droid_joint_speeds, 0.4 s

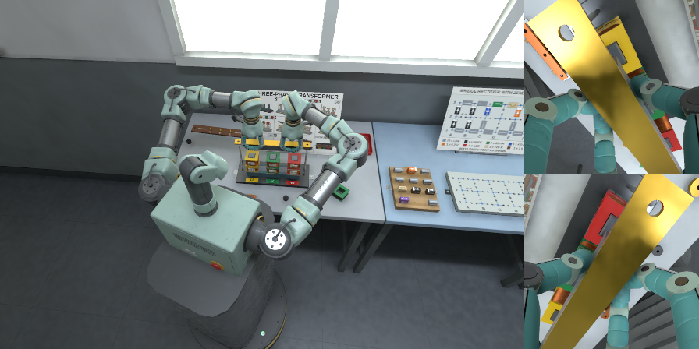R joints 108 22 -97 92 -109 108 14, 511 -77 209, 0 0 -100, -94 -34 0, 20, tips 0 -27 147, 5 13 141, -6 13 142. L joints 104 25 -89 104 -114 114 62, 457 73 208, -1 0 -100, 94 34 -1, 20, tips 0 27 147, 5 -13 141, -6 -13 142. Torso joints 316. Base. Camera -287 -358 1175, 52 28 -81, 43 -90 -3

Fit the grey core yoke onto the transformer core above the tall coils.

[0.00, 0.01, 0.00, 0.01, 0.00, -0.01, 0.01, 0.96, 0.000, 0.000, 0.000, 0.000, 0.000, 0.000, 0.000, 0.000, 0.000, -0.01, 0.00, -0.01, 0.00, -0.01, -0.01, 0.00, 0.96, 0.000, 0.000, 0.000, 0.000, 0.000, 0.000, 0.000, 0.000, 0.000, 0.000, 0.000, 0.000, 0.000]
